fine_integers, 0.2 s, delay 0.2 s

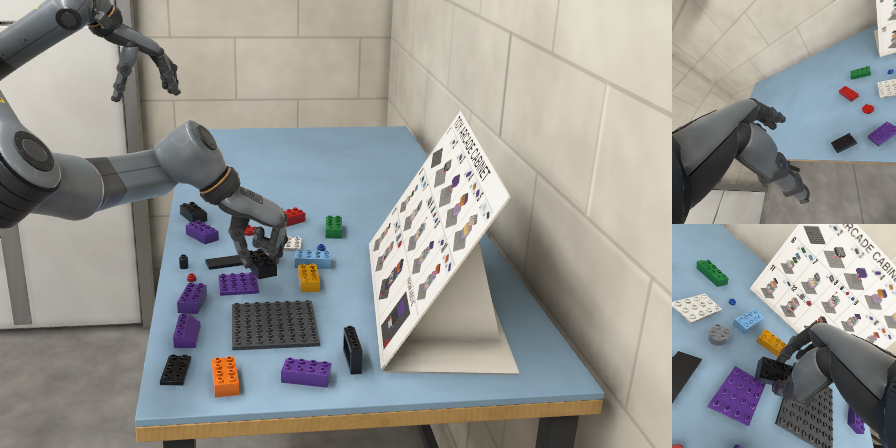R 510 -313 63, 2 2 -100, 87 -49 1, 13, tips 15 26 123, 25 65 124, 6 45 64, -14 43 56. L 528 121 248, 0 0 -100, -100 0 0, 96, tips 17 13 122, 29 -106 123, 6 -107 125, -18 -107 121. Base. Camera -115 -1295 617, 57 72 -39, 79 -61 2
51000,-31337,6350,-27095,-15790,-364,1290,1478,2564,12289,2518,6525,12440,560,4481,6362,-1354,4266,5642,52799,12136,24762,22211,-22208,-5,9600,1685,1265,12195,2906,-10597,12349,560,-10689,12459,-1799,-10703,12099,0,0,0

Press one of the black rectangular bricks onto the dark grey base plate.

47508,-39586,5715,-29012,-11999,-322,17,2577,6464,10589,2220,2848,10444,560,4488,6360,-1344,4270,5634,52811,12116,24801,22219,-22217,4,9600,1684,1262,12196,2906,-10597,12349,560,-10688,12459,-1799,-10704,12098,-16,-1,-3
